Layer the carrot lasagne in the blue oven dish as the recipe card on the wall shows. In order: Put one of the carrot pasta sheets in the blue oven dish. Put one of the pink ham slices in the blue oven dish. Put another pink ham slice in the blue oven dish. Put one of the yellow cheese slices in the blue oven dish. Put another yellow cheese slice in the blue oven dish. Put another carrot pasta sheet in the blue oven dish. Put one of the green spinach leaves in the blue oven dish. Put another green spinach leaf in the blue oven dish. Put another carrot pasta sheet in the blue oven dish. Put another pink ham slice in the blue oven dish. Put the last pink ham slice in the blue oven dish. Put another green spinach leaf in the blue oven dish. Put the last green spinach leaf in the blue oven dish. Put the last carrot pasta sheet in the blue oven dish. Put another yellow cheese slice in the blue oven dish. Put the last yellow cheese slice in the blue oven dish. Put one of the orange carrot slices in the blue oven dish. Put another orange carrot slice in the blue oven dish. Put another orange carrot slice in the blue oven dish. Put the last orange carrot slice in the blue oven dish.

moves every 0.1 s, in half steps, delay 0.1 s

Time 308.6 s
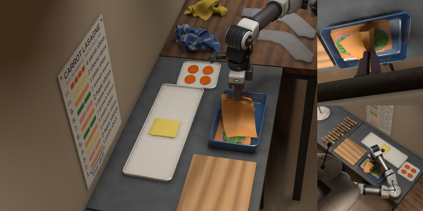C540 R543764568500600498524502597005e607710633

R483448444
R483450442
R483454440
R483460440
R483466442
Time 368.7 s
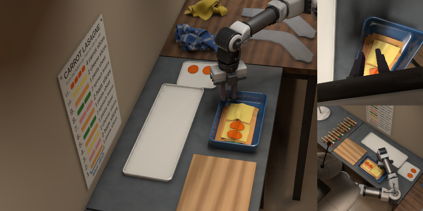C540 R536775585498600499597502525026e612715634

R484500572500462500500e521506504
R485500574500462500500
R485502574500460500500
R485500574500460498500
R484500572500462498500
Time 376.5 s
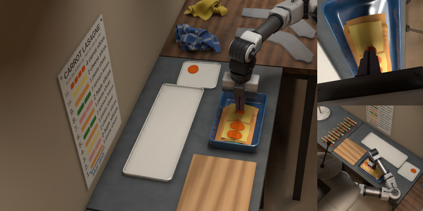C540 R544776569498600500596502471003e608720633

R500504500
R500522498
R500542496
R500548496
R500542500
R500528500
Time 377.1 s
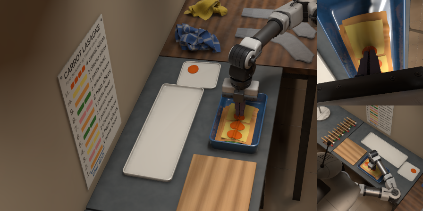C540 R544783569498600500596502471003e608723632

R500516500500500500527
R500506500
hold
hold
hold
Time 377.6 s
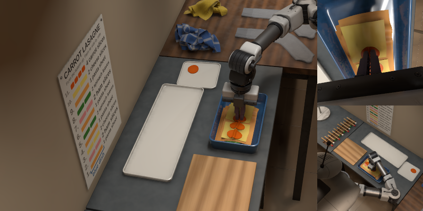C540 R544786569498600500596502472010e608724632

hold
hold
hold
R500476502500496500500
R497450506500490500496e502480504
R489442524500480500500
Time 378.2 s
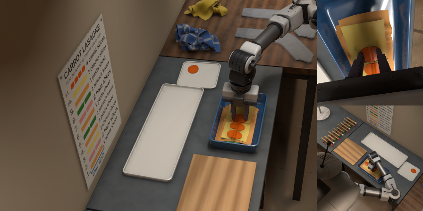C540 R544785569498600500596502472030e608723632

R483452540500470500496
R475472559500464498500
R470490568500460498500
R467500574500460498500
R467502574498460500500
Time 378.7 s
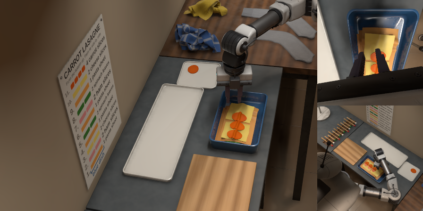C540 R539775580498600500600502498026e612717634

R469500574498460500500
R469500574500460500500
R469500574500460500500e502502500
R467502574500460500500
R467500574500460500500
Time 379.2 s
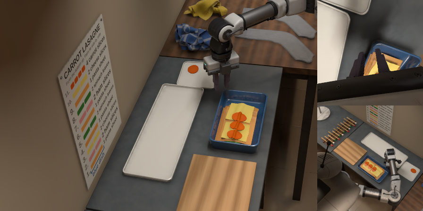C540 R531775600498600499594502533026e614716634

R468500572500460500500
R468500572500460500500
R466500572500460500500
R466500572500460500500
R466500572500460500500
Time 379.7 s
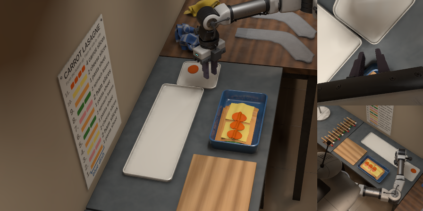C540 R523775619499600498577502564026e611715634

R469500574500460500500
R468500572500458500500
R468500572498460500500
R468500572498460500500
R470502568500462500500
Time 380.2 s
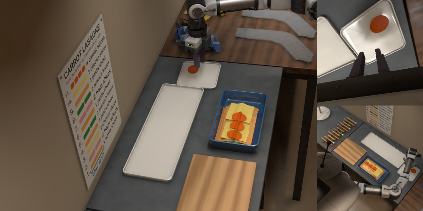C540 R514775640499600497547503588026e601714631

R473502560500466500500
R484500536500480500500
hold
hold
R500500500502500502500
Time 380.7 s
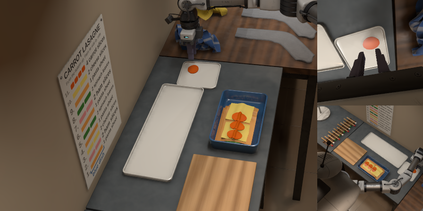C540 R509775650500600497529503596026e596714629

hold
hold
R498502500500516500500
R498504500500532500500
R500506498500538500500
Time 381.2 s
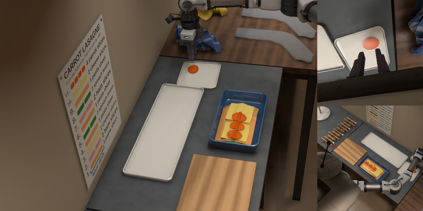C540 R509775650499600498536502593026e596714629

R500506500502538500500
R500506500502540500500e500512500
R500506500502540500500
R500506500500538500500
R500506500500538500500
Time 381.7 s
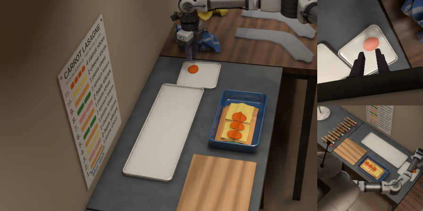C540 R509776650499600499563502578026e596716629

R500506500500538500500
R500506500502540500500
R500506500502540500500
R500506500502538500500
R500506500500538500500
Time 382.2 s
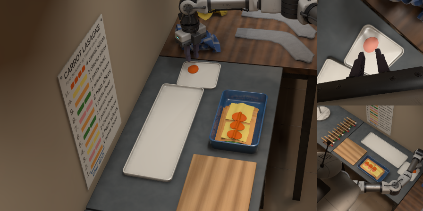C540 R509778650498600499586502551026e597716629

R500506500500538500500
R500506500500538500500
R500506500502538500500
R500506500502540500500
R500504500500540500500
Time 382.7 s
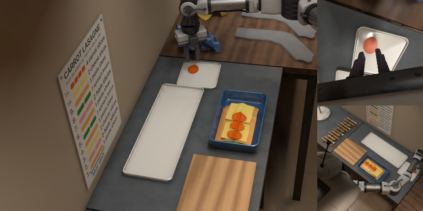C540 R509779650498600500598502519026e597717629

R500504500500538500500
R500506500502538500500
R500506500502538500500
R500506500500538500500
R500506502500540500500
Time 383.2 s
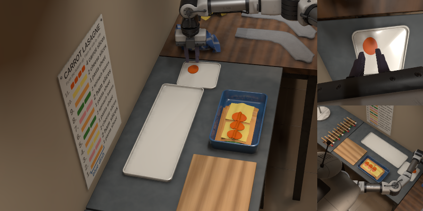C540 R509781650498600500599502484026e597718629

R500506500502540500500
R500506500502538500500
R500506500502538500500
R500506500500538500500
R500506500500538500500
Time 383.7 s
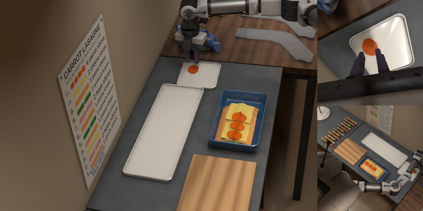C540 R509782651499600501587502451026e596719629

R500506500502538500500
R500506500502540500500
R500504498500540500500
R500504500500538500500
R498506500502538500500
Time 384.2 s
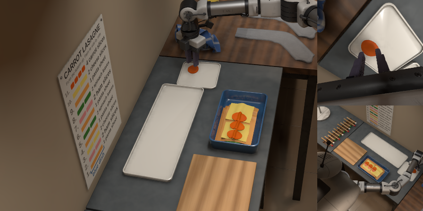C540 R509784651499600501565501424026e596719628

R500506500502538500500
R500506500502538500500
R500504502502540500500
R500506500502540500500
R500506500500538500500
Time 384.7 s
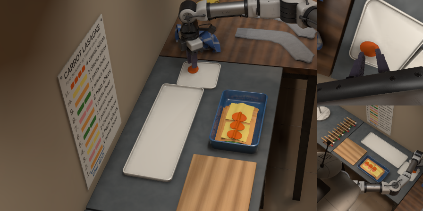C540 R509785651500600502532502405026e595720628

R500506500500538502500
R500506500502538502500
R502506500502538500500
R502506500500538500500
R500506500500540500500
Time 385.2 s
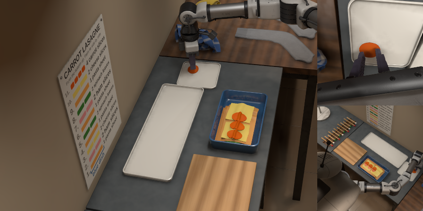C540 R509787651500600502502502400026e596721628

R500510500500536500500
R500518500500522500500
R500526500
R500520500
hold
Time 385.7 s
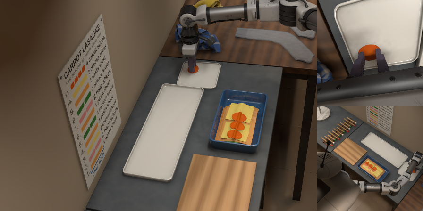C540 R509790651500600501478501403026e595723627

R500510500502500498500
hold
hold
hold
R500508500500500500474
hold
